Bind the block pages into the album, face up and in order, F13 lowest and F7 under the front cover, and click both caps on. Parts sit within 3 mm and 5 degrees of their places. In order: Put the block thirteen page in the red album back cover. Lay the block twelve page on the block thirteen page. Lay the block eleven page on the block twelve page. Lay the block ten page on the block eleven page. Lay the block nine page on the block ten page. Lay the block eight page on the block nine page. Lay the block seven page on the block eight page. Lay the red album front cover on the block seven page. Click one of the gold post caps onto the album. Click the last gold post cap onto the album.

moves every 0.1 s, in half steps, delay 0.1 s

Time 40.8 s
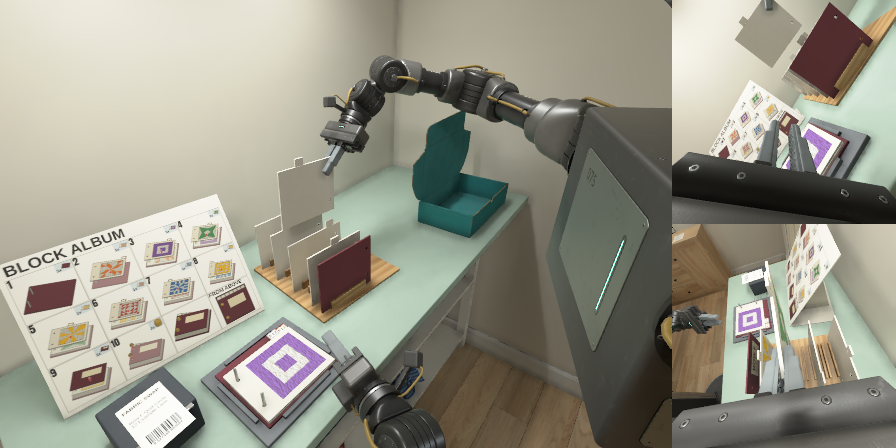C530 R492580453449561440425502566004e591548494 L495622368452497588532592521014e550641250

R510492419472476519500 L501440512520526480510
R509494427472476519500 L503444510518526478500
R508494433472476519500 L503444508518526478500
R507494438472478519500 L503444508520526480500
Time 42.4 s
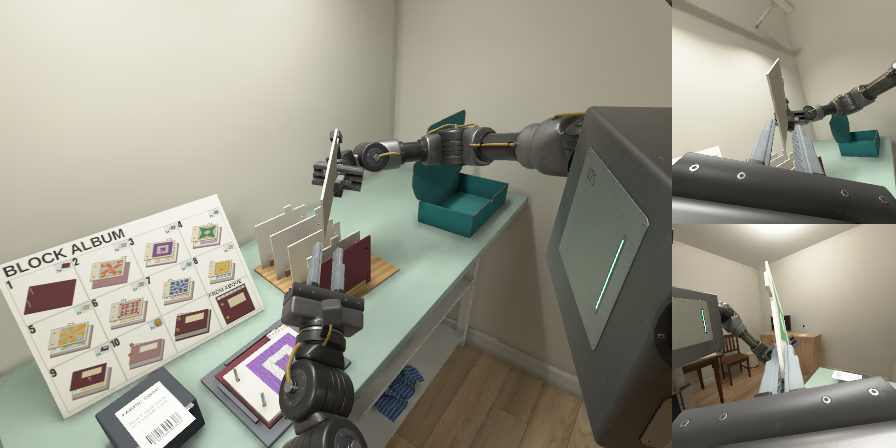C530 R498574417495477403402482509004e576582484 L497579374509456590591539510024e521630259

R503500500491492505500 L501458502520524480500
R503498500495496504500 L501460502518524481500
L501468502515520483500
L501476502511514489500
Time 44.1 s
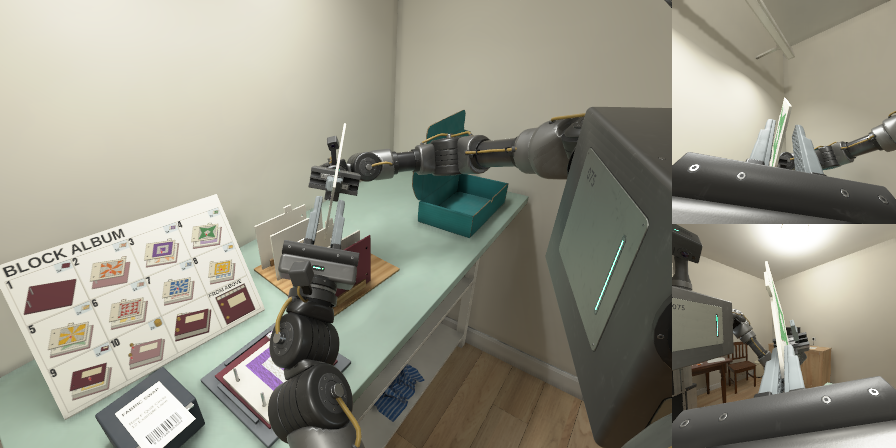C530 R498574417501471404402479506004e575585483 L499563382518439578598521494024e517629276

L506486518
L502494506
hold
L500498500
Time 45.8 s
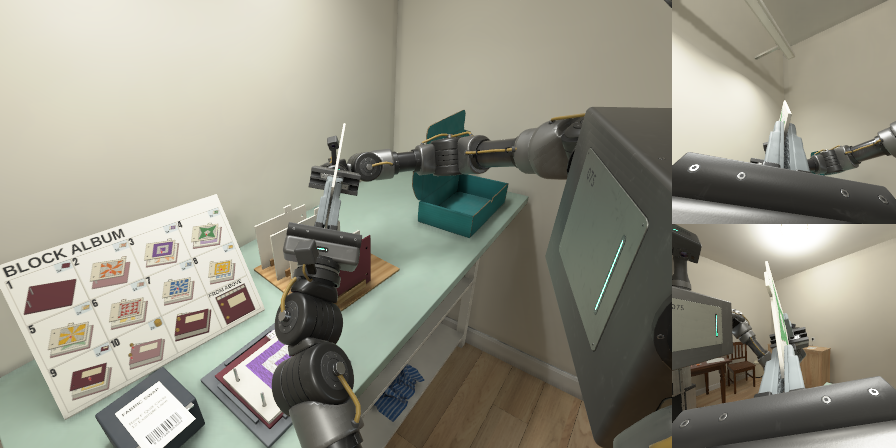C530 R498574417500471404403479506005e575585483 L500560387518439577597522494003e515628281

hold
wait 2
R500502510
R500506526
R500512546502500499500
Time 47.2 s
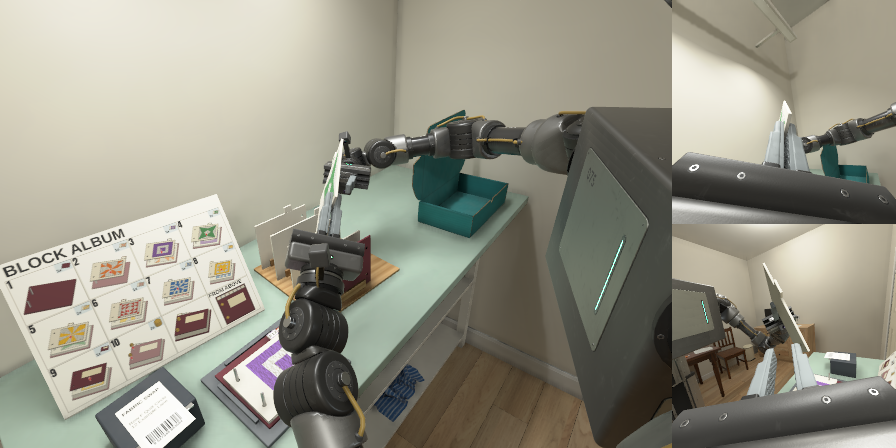C530 R502583433483491402402489518022e588575491 L499566387513449585594533505003e515628275

R514522517528522481500 L497540500482476522500
R512520516528522481500 L497540500482476522500
R511520517528524481500 L496542498482474522500
R511520517526524482500 L496542498482476522500
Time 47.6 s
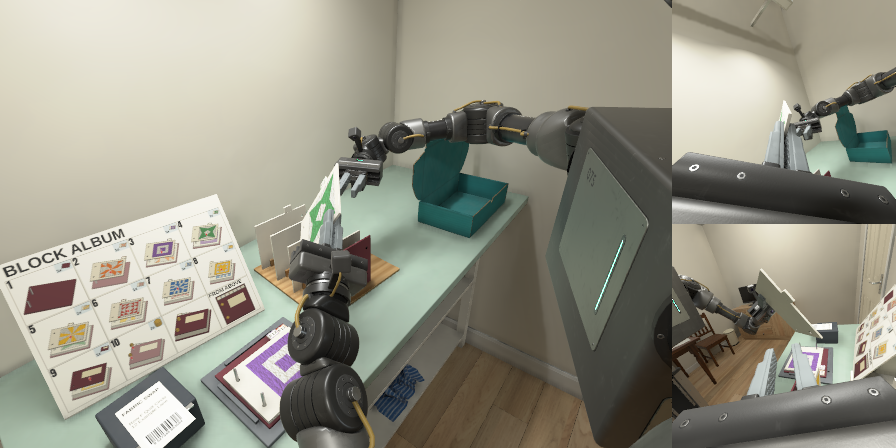C530 R505588437467513407406498533022e598566495 L499574387505463593586549515003e515627269

R512520516526522482500 L496542498482476522500
R512518516528522481500 L494542499482476522500
R511518517528522481500 L493544498482476522500
R511518517528522481500 L495546497482474522500
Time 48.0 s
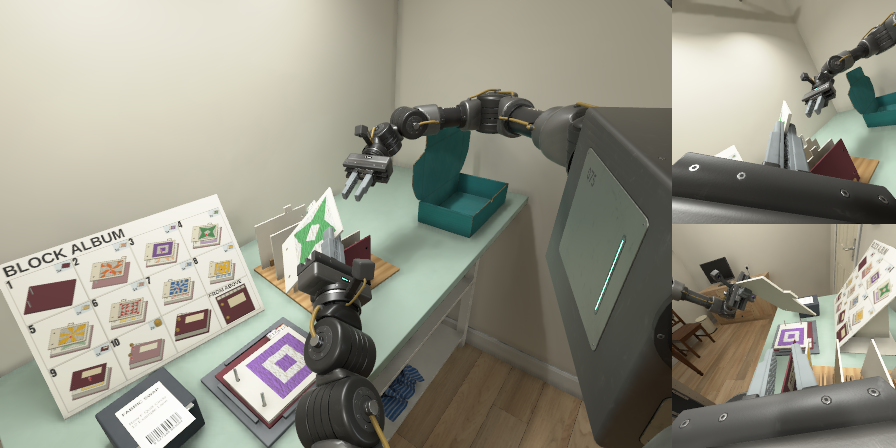C530 R507592441454538420414502551022e607559497 L497584387491477597571567522003e518629265

R512518516528522481500 L495546497480474520500
R512518516528522481500 L495546497480476520500
R511522517526524482500 L495548497482476522500
R506536511525520483500 L495550494482476522500
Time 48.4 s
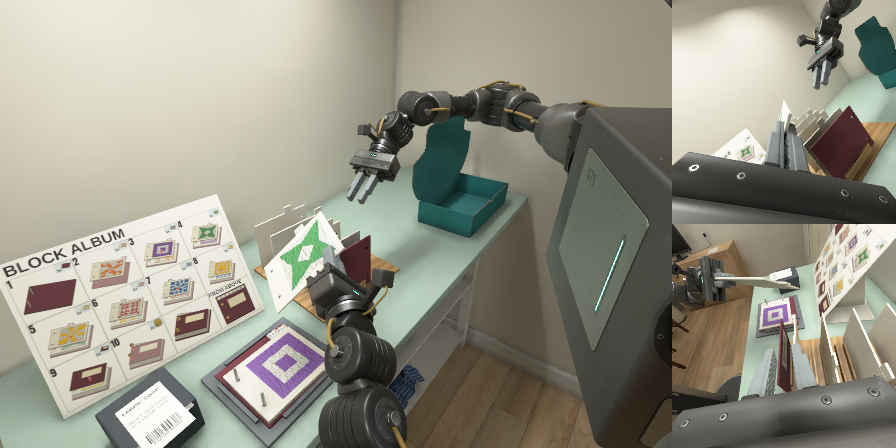C530 R510596444450557435422503563022e609556497 L496593386478487597558578523003e522632264

R500550503520516487500 L495550494482476522500
R496552498513510490500 L493552495482474522500
R495540497 L493552495482474522500
R496526495 L493554495482474522500
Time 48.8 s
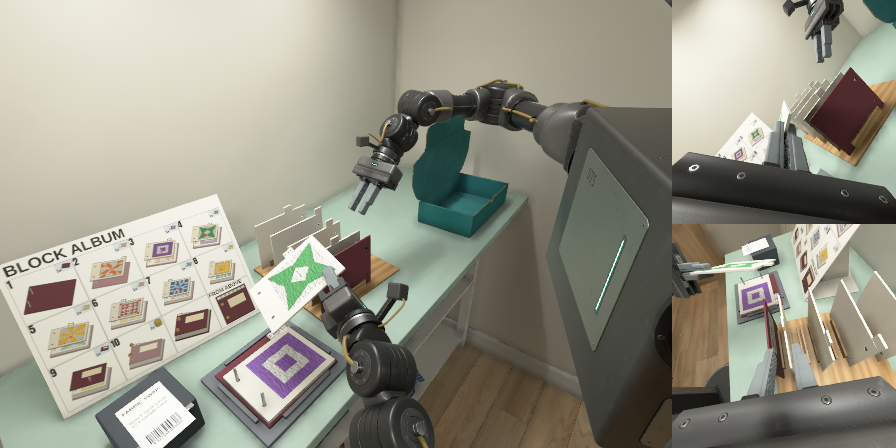C530 R510605445449570450430500572022e606556497 L495603385463495593540589521003e533638265

L495556494482476522500
L495562491482476522500
L494570489482474522500
L495576491485478520500
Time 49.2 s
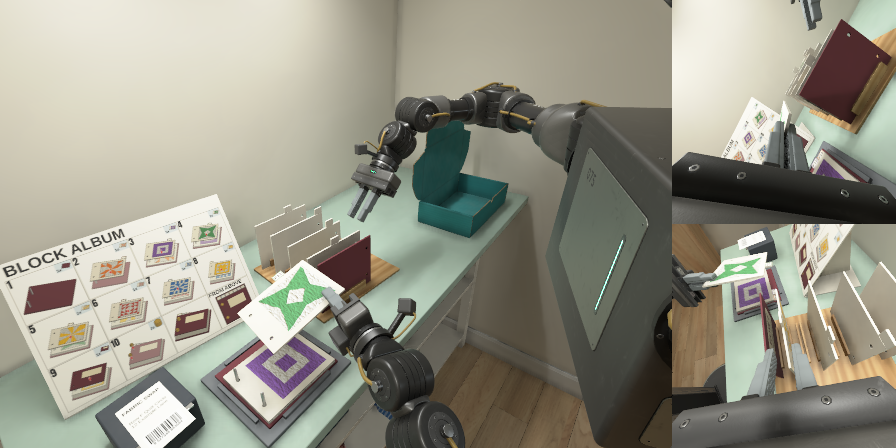C530 R509608445449570451431500572022e605557497 L494615383448500585522597514003e547645269

L498578494487482515500
L499566496490488510500
L499546498497494505500
L499524498
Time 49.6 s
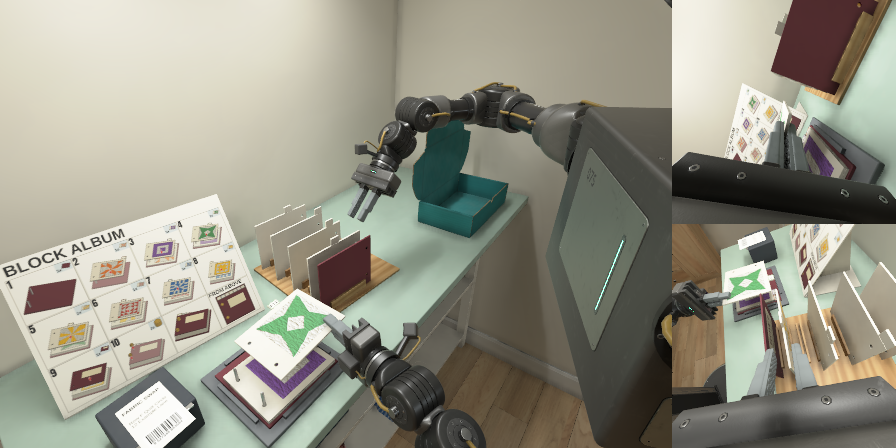C530 R509608445449570451431500572022e605557497 L493631382437501578509599506003e560648271

hold
hold
hold
hold
R499506498 L494500492
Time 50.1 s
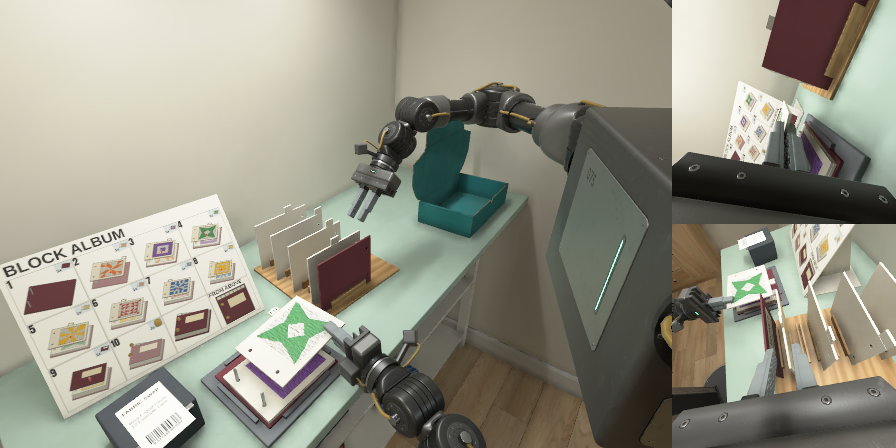C530 R509608445449570450431500572022e605557497 L493634382437501577509599506003e561648271

R498516497 L488500484
R495530494 L479502473
R491540492 L473502468
R488548491501500502500e483512498 L475502471
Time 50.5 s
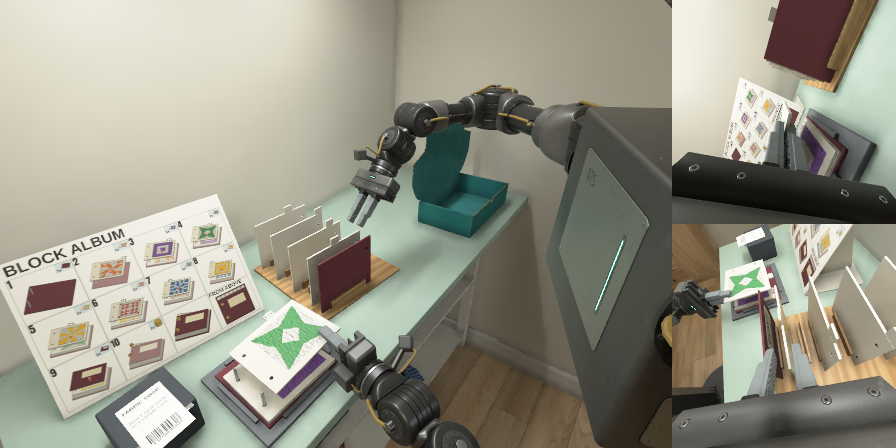C530 R508613444449570450431500572022e603559496 L489634377437501577508599506003e558647267

R490550490 L484502480
R491548492 L491506489
R493546491500502500500 L498510497
R492534493 L500514500
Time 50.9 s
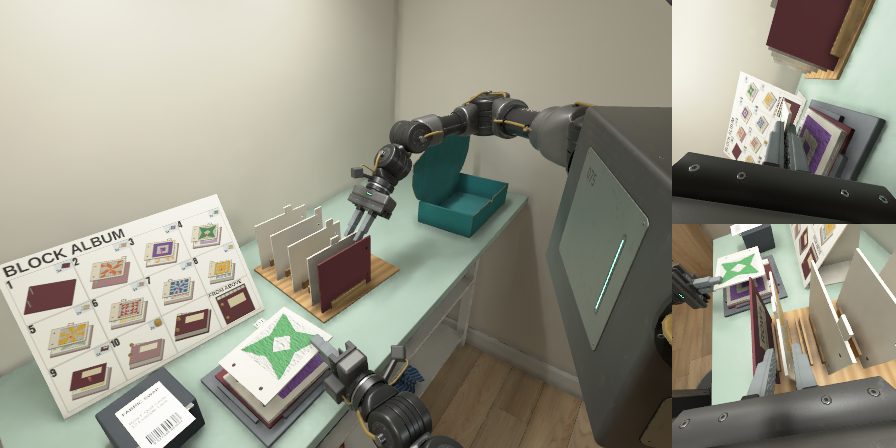C530 R506622442449570451431500572022e601561496 L487635374437500577509599506003e557646264

R496520495 L500516500499498498500
R499508498 L500514497500498497500
L502510499505500496500
R500500500 L499506498506500495500
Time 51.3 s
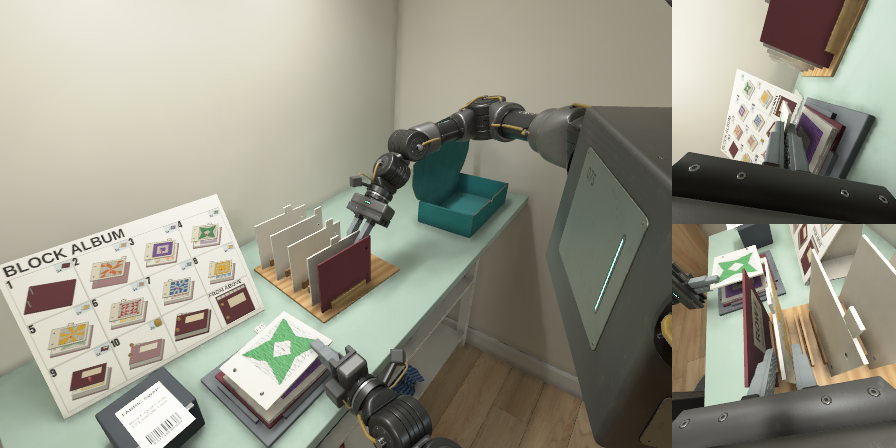C530 R506626441448570451431500572022e599564495 L487638374436501577510599507003e558646264

L499504498506500495500
hold
L500502500502500499500
hold
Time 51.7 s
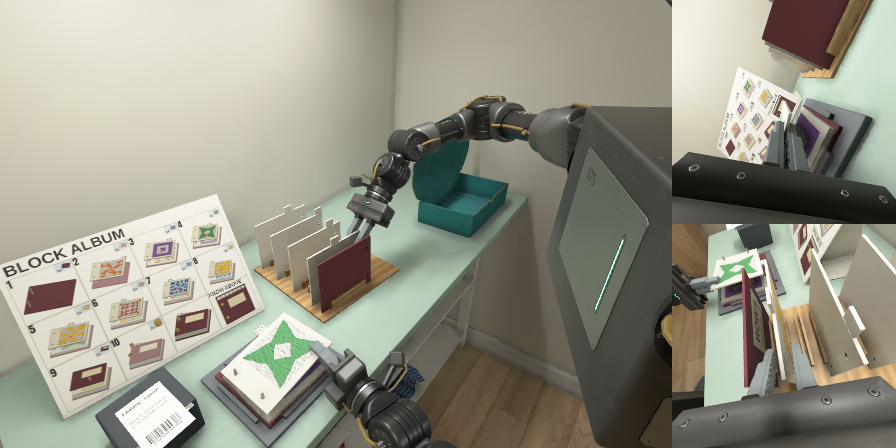C530 R506627441448570451431500573022e599564495 L487639374436500577513599510003e558646264

hold
hold
R500500500500500500478 L500500500500500500511
hold
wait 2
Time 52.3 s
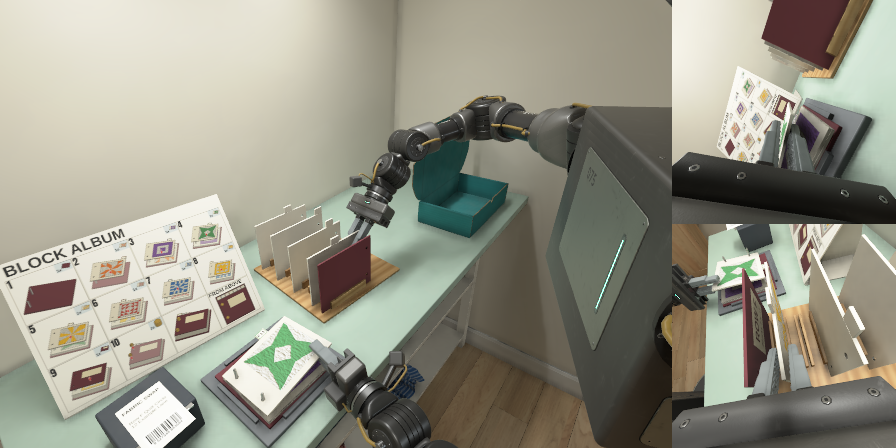C530 R506627441448570451431500573007e599564495 L487639374436500577513599510015e558646264

hold
hold
R502494499 L503498498e495500494
R502486499 L507498492
R500470500 L512500483
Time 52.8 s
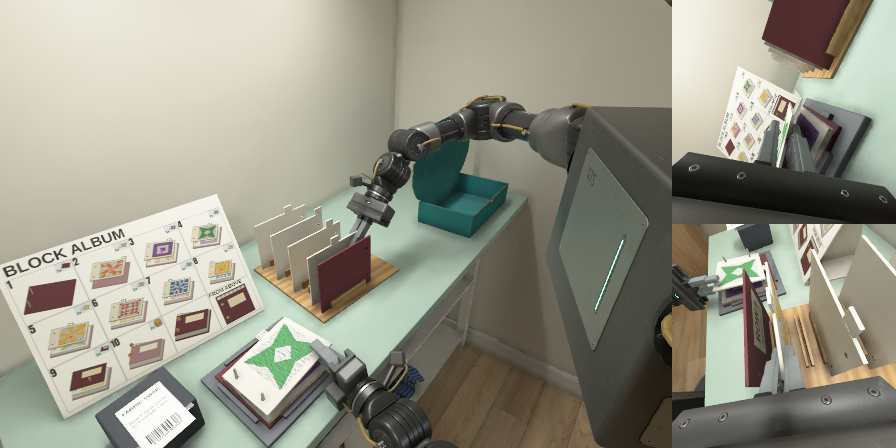C530 R506625441448570451431500573004e600564496 L487639374436500577513599510014e558646263

R500450500 L522500473
R504428502 L527498466
R508410504 L528500465
R511396507 L523492471502502499500
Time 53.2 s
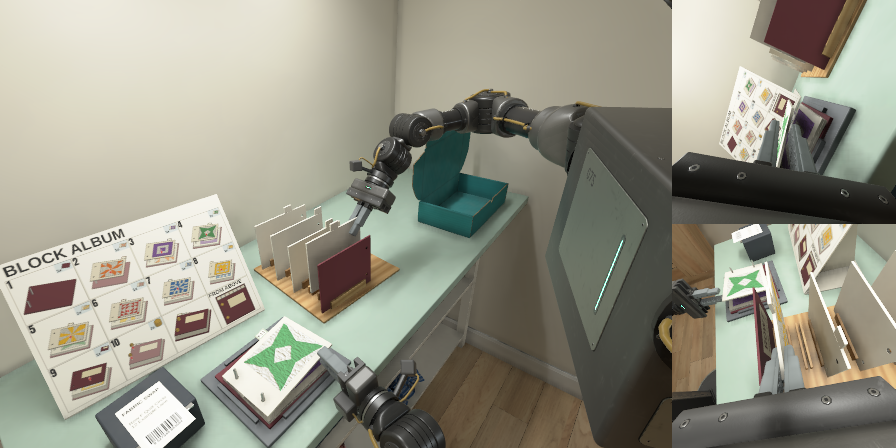C530 R506614442448570451431500573004e601560496 L491639368436500577513599510014e561646258

R509390508 L517478486506508495500
R508390504498498501500e510456503 L507460499510514490500
R505392491495494504500e506458501 L502444509515520483500
R502410470488488507500 L499434511517522479500
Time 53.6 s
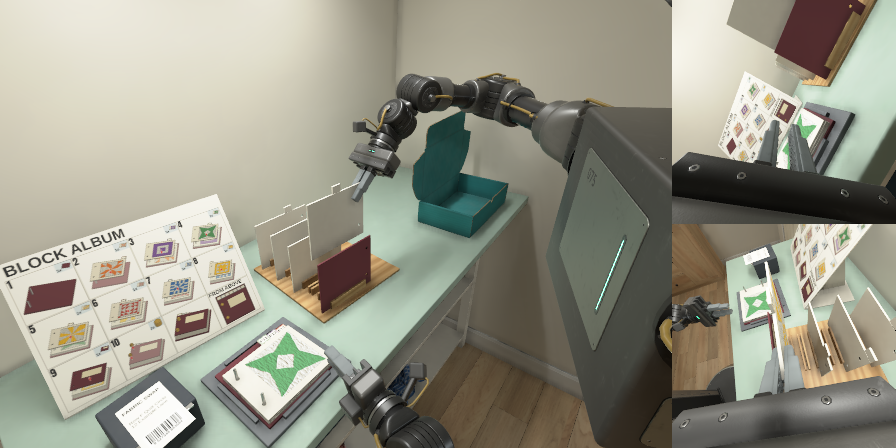C530 R508589442448569450430499572004e604550496 L495631367443499582521597515014e557644251

R498434448480482513500 L500432513518524478500
R493462439475480517500 L503436513520526480500
R490480439474478518500 L503438513520526480500
R488492443472478519500 L501440512518526478510
